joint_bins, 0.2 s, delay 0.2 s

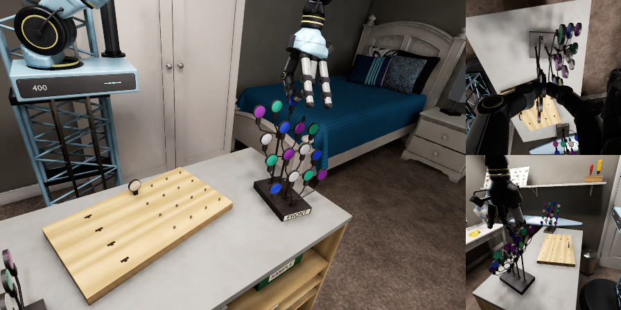R joints -71 46 -36 75 16 68 44, 596 568 344, 9 -16 -98, 99 -11 11, 0, tips 0 -12 175, 30 106 172, 0 10 177, -30 102 174. Torso joints 654. Base. Camera 1136 -12 573, -70 50 -51, 53 84 9

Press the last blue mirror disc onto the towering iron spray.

128 130 129 126 129 128 129 0 128 128 128 128 128 128 128 128 128 128 128 128 128 128 128 128
